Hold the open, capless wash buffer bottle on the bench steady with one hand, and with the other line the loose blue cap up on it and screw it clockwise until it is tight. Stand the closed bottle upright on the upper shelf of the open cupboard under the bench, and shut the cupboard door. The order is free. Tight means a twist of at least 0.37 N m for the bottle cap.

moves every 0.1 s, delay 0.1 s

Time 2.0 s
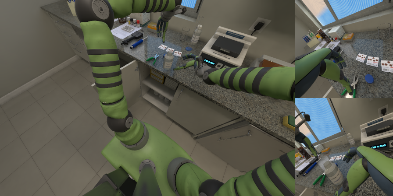C560 R552612382439552560566492574108t515480643i523602644m506603644e584528256 L528601433500600500533500406065t515499645i523419643m506419643e463534345

R492520509508518511500 L527543505500491500500
R492519508507516510500 L523540504500493500500
R494515507506514508500 L519532503501494500500
R494512505505511507500 L515526502501495500500
R496508503503508505500 L510517501
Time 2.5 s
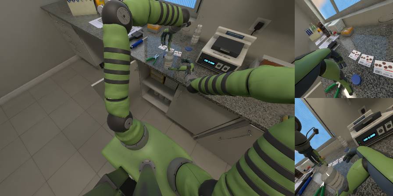C560 R550619387449536578583497556108t515480643i523602644m506603644e575532268 L539618435500600500544500410065t515499645i523419643m506419643e474541354

L505509500500498500500
hold
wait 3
R500499498 L500498498
R500498497 L500497498
L500497497
